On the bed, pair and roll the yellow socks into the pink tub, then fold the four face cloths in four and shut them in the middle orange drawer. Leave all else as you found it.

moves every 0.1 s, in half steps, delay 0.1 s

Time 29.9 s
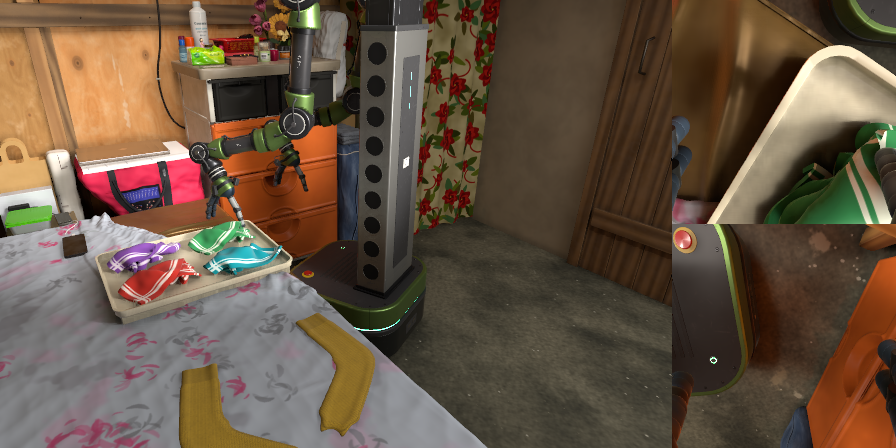C525 R449661703500600500415500552126t500425646i512574647m488574647e515576712 L401661618500600500585500448126t500575645i512426647m488426647e467577618

B500500509
B500500509
B500500509
B500500509
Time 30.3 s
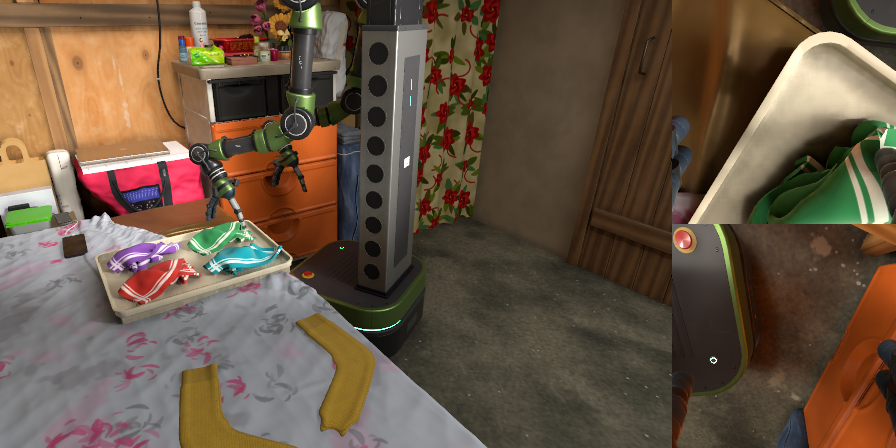C525 R448661701500600500413500550126t500425646i512574647m488574647e514576711 L402661615500600500587500450126t500575645i512426647m488426647e468577616

B500500508
B500500508
B500500508
B500500507
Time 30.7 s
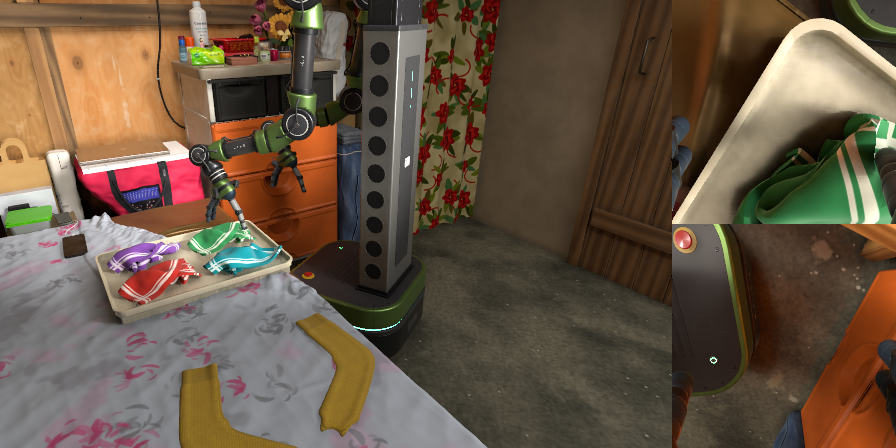C525 R447661700500600500412500548126t500425646i512574647m488574647e513576711 L403661612500600500588500452126t500575645i512426647m488426647e469577615

B500500506
B500500506
B500500506
B500500506
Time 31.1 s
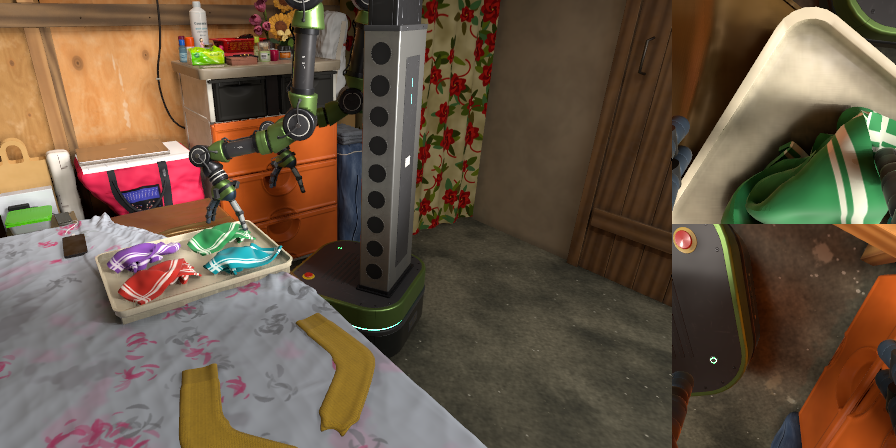C525 R446661698500600500411500546126t500425646i512574647m488574647e511576711 L404661610500600500589500454126t500575645i512426647m488426647e469577614

B500500505
B500500504
B500500504
B500500504
